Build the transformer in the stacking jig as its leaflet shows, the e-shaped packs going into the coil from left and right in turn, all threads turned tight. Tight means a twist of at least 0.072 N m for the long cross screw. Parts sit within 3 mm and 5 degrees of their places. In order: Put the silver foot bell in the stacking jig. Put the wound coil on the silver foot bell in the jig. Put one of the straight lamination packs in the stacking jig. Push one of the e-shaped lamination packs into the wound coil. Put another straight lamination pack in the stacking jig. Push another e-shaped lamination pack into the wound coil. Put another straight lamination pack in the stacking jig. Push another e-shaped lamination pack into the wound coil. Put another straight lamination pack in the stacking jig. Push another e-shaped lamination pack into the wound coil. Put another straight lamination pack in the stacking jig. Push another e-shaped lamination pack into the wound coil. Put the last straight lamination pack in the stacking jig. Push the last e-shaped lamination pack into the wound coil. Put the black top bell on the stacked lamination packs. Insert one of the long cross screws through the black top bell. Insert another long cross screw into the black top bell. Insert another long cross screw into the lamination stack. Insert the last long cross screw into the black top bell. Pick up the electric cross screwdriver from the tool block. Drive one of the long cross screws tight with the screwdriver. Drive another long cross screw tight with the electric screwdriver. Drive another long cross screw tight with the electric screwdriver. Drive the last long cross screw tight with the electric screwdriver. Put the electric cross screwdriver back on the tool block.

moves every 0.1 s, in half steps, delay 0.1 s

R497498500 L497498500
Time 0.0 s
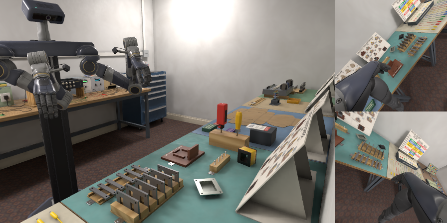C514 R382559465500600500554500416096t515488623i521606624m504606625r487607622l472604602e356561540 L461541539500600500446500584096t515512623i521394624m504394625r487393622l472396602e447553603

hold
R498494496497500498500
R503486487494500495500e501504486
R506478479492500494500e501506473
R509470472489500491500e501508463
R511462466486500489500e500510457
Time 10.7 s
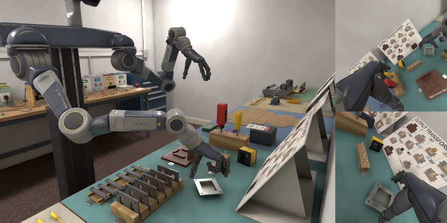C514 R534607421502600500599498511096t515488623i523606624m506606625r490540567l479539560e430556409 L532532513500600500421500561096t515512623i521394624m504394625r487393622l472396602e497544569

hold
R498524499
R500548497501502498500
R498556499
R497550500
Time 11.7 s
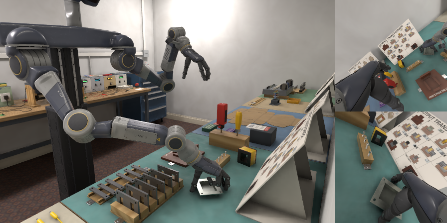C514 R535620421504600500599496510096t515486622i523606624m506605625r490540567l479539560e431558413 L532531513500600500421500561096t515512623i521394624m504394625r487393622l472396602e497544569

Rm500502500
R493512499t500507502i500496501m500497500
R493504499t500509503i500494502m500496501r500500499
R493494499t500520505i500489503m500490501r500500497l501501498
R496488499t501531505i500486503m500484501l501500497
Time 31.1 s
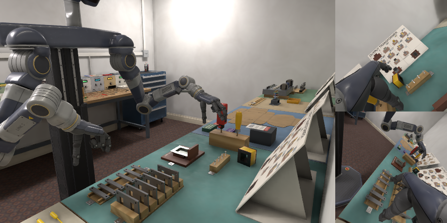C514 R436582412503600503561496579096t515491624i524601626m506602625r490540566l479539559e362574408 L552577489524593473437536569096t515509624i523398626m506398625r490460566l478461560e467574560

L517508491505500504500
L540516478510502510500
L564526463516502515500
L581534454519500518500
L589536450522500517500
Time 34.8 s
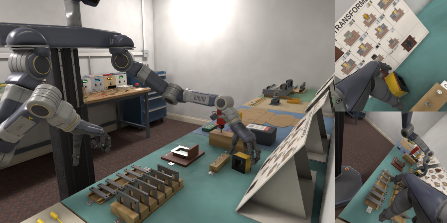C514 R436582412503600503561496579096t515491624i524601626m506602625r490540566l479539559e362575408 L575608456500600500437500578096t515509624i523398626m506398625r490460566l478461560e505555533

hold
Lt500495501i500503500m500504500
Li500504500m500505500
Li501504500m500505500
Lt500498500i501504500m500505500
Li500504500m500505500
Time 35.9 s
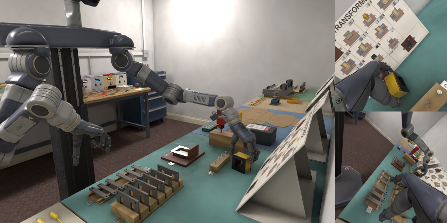C514 R436582412503600503561496579096t515491624i524601626m506602625r490540566l479539559e362575408 L575608456500600500437500578077t515502625i524408626m506411625r490460566l478461560e506555532

Li500504500m500505500
Lt500497500i500503500m500505500
Lt500497500i500504500m500505500
Lt500497500i500504500m501500500
Lt500496500i500504500m500499500
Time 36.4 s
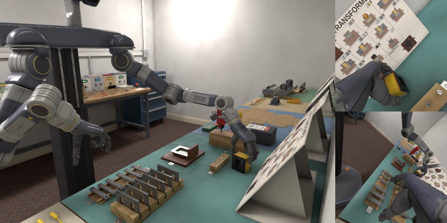C514 R436582412503600503561496579096t515491624i524601626m506602625r490540566l479539559e362575408 L575608456500600500437500578065t515496625i524415626m506417625r490460566l478461560e506555532

Li500504500
Lt500496500i500505500
Lt500496500i500499500
Lt500499500i500500499m500501500
Lt500489499i499505499m500506499r500500499l501500499
Lt501478498i499512499m500511498r500500497l501500497
Lt502471496i499515499m500514497
L499494502r500500497l501500497
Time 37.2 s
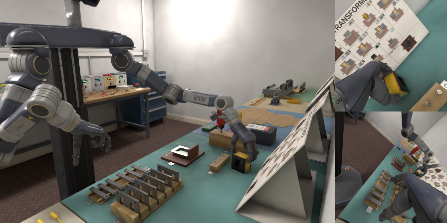C514 R436582412503600503561496579096t515491624i524601626m506602625r490540566l479539559e362575408 L575608456500600500437500578057t515491624i524418625m506418625r490460564l479461558e506555532

L496474502t502470495i499517498m500515497r500500497
L495448504r500500497l500500498
L488418506r500500497l500500498e514476521
L476402512e512474530
L448418528500496500500r500499497l500499498e493496545
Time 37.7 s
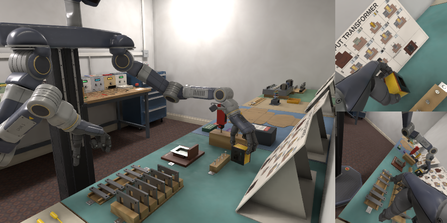C514 R437582412503600503561496579096t515491624i524601626m506602625r490540566l479539559e362575408 L574596457500600500437500578057t515491625i524419626m506419625r490460560l479461554e507553535

L424446542500490500500e473520558
L408476553500488500500e455536561
L403490554500490500500r499499499l500499499e443544557
L400496554500490503500e435546548
L400498554500488503500e428546543
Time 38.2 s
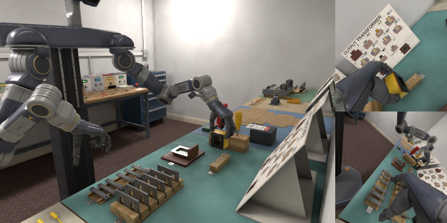C514 R436582412503600503561496579096t515491624i524601626m506602625r490540566l479539559e362575408 L552586469501600499431501572057t515491625i524419626m506419625r490459557l478459552e498559551

L401500555502488501500r500499499l500499499e421544537
L400500557502488501500e414544529
L403502554502490501500e406542523
L408508550502490501500e399538515
L427524539e403532508
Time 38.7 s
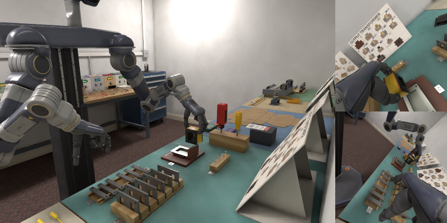C514 R436582412503600503561496579096t515491624i524601626m506602625r490540566l479539559e362574408 L526587484501600499423501564057t515491625i524419626m507419625r490458556l478458551e474571560

L449538526500496503500e417520509
L471540515e452500523
L483534509e483482535
L491522505e501482531
L493508502e510486520
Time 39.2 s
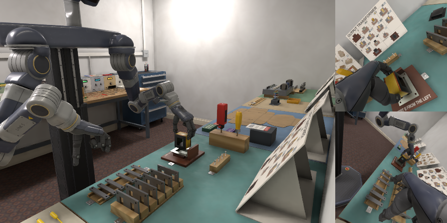C514 R436582412503600503561496579096t515491624i524601626m506602625r490540566l479539559e362574408 L516596489500600500421500562057t515491625i524419626m507419625r490458556l478458551e456574565

hold
hold
hold
L501500498499500507500e524492506
L505504496499500514500e541484509
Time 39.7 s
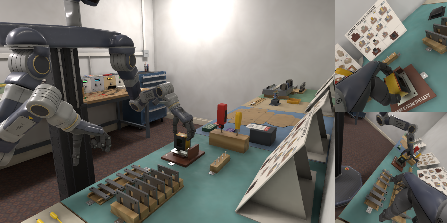C514 R436582412503600503561496579096t515491624i524601626m506602625r490540566l479539559e362574408 L516597489499600500421500562057t515491625i524419626m507419625r490458556l478458551e457572568

L505506496499500512500
L503508500
L499506502
L496504502
L499500502
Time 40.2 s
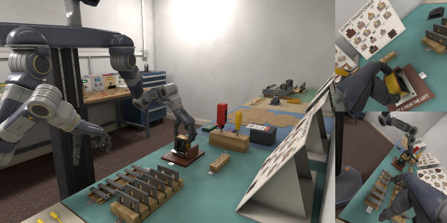C514 R437582412503600503561496579096t515491624i524601626m506602625r490540566l479539559e362574408 L517600488492600499421495562057t515491625i524419626m507419625r490458556l478458551e461570569

L504498501
L507496501
L506496502e509496505
L499498502499500494500t503470494r500499499e504492511
L492500501500500490500e496490515
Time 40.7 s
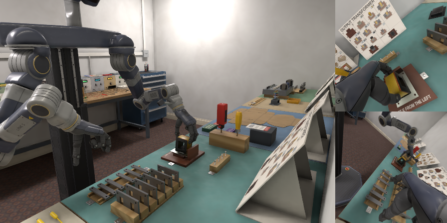C514 R437582412503600503561496579096t515491624i524601626m506602625r490540566l479539559e362574408 L518600488493600499421495562057t515491625i524419626m506419625r490458556l478458551e462570569

L490502500501500488500e493490515
L490502500501500488500e496488515
L492504501e503488515
L494504501e510488513
L497506500e513488510
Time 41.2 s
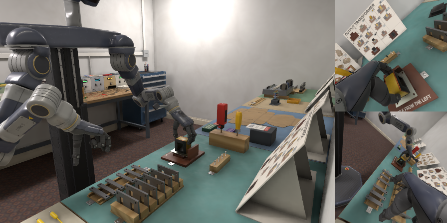C514 R436582412503600503561496579096t515491624i524601626m506602625r490540566l479539559e362574408 L517602488501600500421501562057t516491624i524419626m507419625r490457555l478458551e461567574

L497506500e513486510
L497504500e513486510
L497504500e513488510
Le508494506
hold
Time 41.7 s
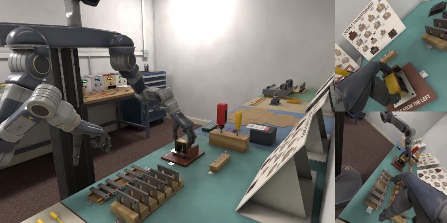C514 R436582412503600503561496579096t515491624i524601626m506602625r490540566l479539559e362574408 L517604488501600500421501562057t516491624i524419626m507419625r490457555l478458551e464563576

hold
L497500500t501485499i499508500m499508499
Lt500499500i500501500m500501500
Lt500501500i500499500m500499500
Lt500502500i500497500m500497500
Lt500503500i500497500m500497500
Lt500507500i500493500m500493500r500501502l500501501
Lt500513500i500486500m500486500r500502506l501502505
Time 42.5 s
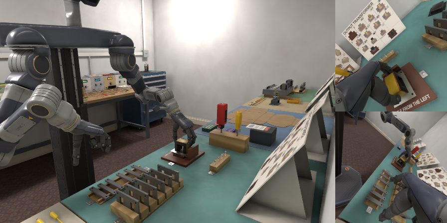C514 R436582412503600503561496579096t515491624i524601626m506602625r490540566l479539559e362574408 L517604488501600500421501562064t516495624i524415626m506415626r490457556l478458551e464563576

Lt500513500i500485500m500484500r500501505l500501503
Li500488499m500488499r500501503l501501505
Li500487498m500488499r500500502l500501504
Li500486496m500488499r500500502
Lt499500500i500485496m500488499r500500502l500501502
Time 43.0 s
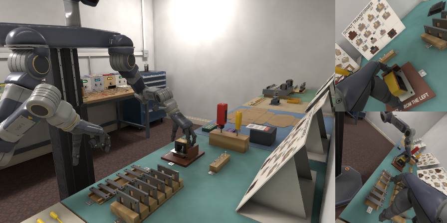C514 R436582413503600503561496579096t515491624i524601626m506602625r490540566l479539559e362574408 L516604489501600500421501562088t516509624i523407628m506404626r490459562l478460558e464563577

Li500484495m500487499r500500502l501500501
Li500482494m501486498r500500502l501500501
L507486498i501481493m501486498r500500502e513492503
L508464496i501480493m501485498r500500502e534476511
L504452498i501492497m500494499e543470510
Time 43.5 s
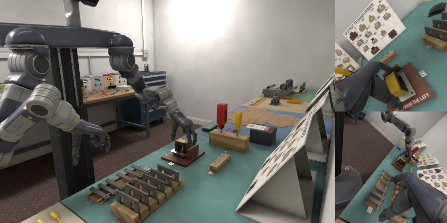C514 R436582412503600503561496579096t515491624i524601626m506602625r490540566l479539559e362574408 L516600488501600500421501562096t515509624i524391623m507390624r490460565l479461559e468561578

L500450500i500504502m500506501e531478506
L496462502i500509503m500508501
L495482504m500507501
Li500503501
hold
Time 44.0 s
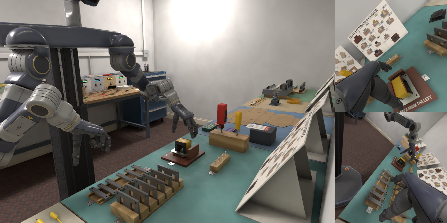C514 R436582412503600503561496579096t515491624i524601626m506602625r490540566l479539559e362574408 L516593488501600500421501562096t515509624i524397625m507397625r490459566l479461559e472558578

L500500500
hold
hold
Li499500500m499506500
Lt501501500i496499500m498531493
Lt500503499i493498499m499552472
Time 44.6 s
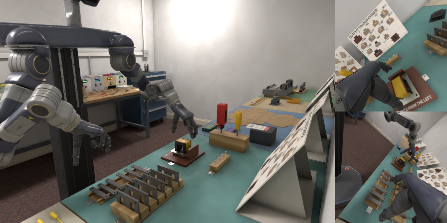C514 R436582412503600503561496579096t515491624i524601626m506602625r490540566l479539559e362574408 L517593488501600500421501562095t515509624i524397625m506399625r490459566l479461559e472558578

Lt500503499i493498499m500546455
Lm503524463
hold
Lm500502493
Lm500501495
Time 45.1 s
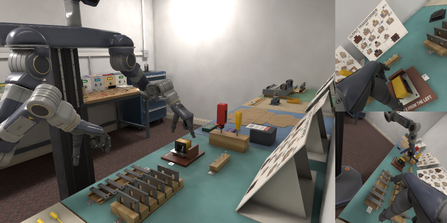C514 R436582412503600503561496579096t515491624i524601626m506602625r490540566l479539559e362574408 L517593488501600500421501562071t515512623i516395624m506456579r490459566l479461559e472558578

hold
Ri498501499m500493500
Rt500499500i496503499m499475494
Rt500497499i493504498m499452475
Rt500497499i494505498m500452455
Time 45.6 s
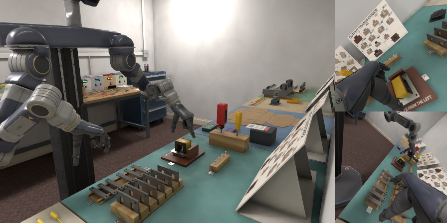C514 R436582412503600503561496579090t515491624i522600626m506592624r490540566l479539559e362574408 L517593488501600500421501562071t515512623i515395624m506457574r490459566l479461559e472558578

Ri497503498m500472462
Ri498503499m501491477
Rm501498491
hold
hold
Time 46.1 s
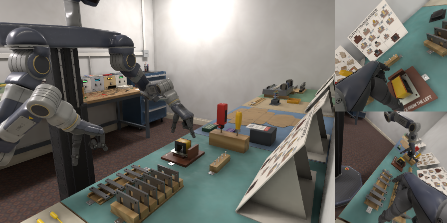C514 R436582412503600503561496579071t515488623i516604624m506544576r490540566l479539559e362574408 L517593488501600500421501562071t515512623i515395624m506457574r490459566l479461559e472558578

Rm500500499
hold
L492498497501506498500t500489501i499506501
L477498487500516500500t500484501i499511501
L457498477498530499500t500486501i500512501
L439496465498546499500t500488500i500513500
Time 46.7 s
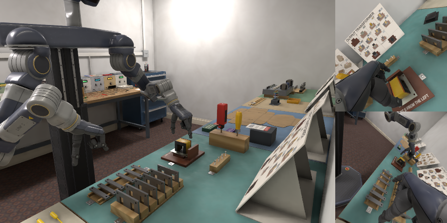C514 R436582412503600503561496579071t515488623i515605624m506544574r490540566l479539559e362574408 L514593486501600500427501568053t515499624i515404625m506457574r490459566l479461559e472557579

L425496460499556502500t500487500i500512500
L420496456499560502500t500487500i500512500
L420496453497562500500t500489500i500512500
L420498453497562500500t500491500i500512500
L419498455497560500500t500492500i500511500
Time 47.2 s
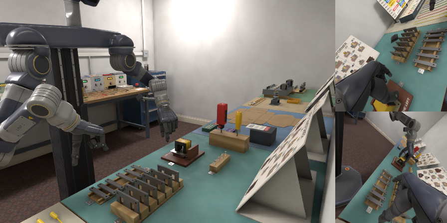C514 R436582412503600503561496579071t515488623i515605624m506544574r490540566l479539559e362574408 L491592473501600498478502597024t515480625i515426625m506457574r490459566l479461559e484549578

L419496455497560500500t501496499i501506499
L419496455499562502500t500501500i500502500
L420496453499562502500t500497499i500504499
L420500453497560500500t501485497i502515497m500499498r500500498l500500498
L420504453497560500500t500499500i500499500m500499500r500501500l500500501
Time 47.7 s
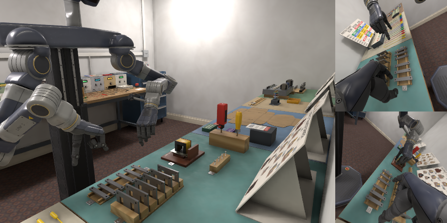C514 R436582412503600503561496579071t515488623i515605624m506544574r490540566l479539559e362574408 L472592461499600497530503595015t515475624i515433625m506457574r490459566l479461559e499546565

L424520458499554502500t501493499i501506499m500500499r500500499l500500499
L437548467499538502500t499506502i498493502m500500501r500500501l500500501
L456564476497522500500m500500501
L474554488e494520475
L487536497t500502500i500498500e495512491
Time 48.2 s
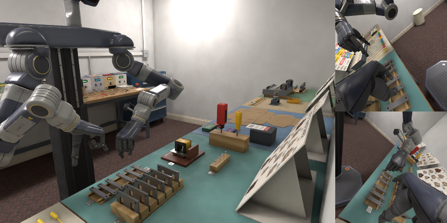C514 R436582412503600503561496579071t515488623i515605624m506544574r490540566l479539559e362574408 L456602452497600497562504578013t515473624i515433626m506456574r490460566l479461560e507550544

L494518501500500500500
L499506502
hold
hold
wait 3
L499500502
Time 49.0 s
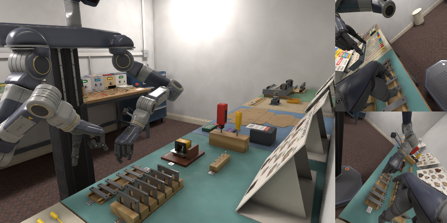C514 R436582412503600503561496579071t515488623i515605624m506544574r490540566l479539559e362575408 L455606451497600496562504578015t515474624i515433625m506456574r490460566l479461560e506551542

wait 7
L512508517
L524520531500498500500
L530532536
L529540535
L518540522
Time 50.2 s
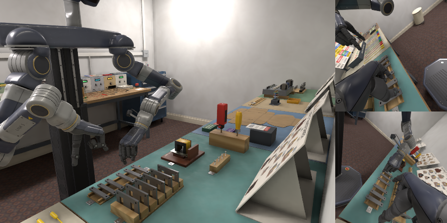C514 R436582412503600503561496579071t515488623i515605624m506544574r490540566l479539559e362575408 L459610456497600496561505579015t515474624i515432625m506456574r490460566l479461560e505550549

L504534508
L497520500
hold
hold
hold
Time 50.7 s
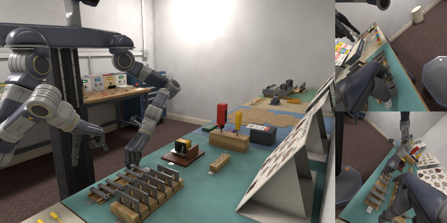C514 R436582412503600503561496579071t515488623i515605624m506544574r490540566l479539559e362575408 L461617459497600496561504579015t515474624i515432625m506456574r490460566l479461560e503551552

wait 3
L499500502
Lt500498500i500501500
Lt500495500i500505500
Lt500495500
Lt500495500i500505500
Lt500496500i500505500
Lt500496500i500505500
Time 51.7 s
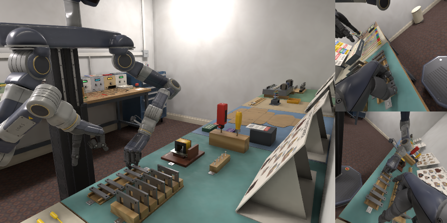C514 R436582412503600503561496579071t515488623i515605624m506544574r490540566l479539559e362575408 L461617459497600497561504579007t515469624i515437625m506456574r490460566l479461560e503551552

Lt500499500i500503500
Lt501486496i502514495m500500498r500500499l500500499
Lt503474489i505525488m500500497r500500497l501500497
Lt504467484i506531483m500500497
L499498502i506529485m500500497r500500497l501499497
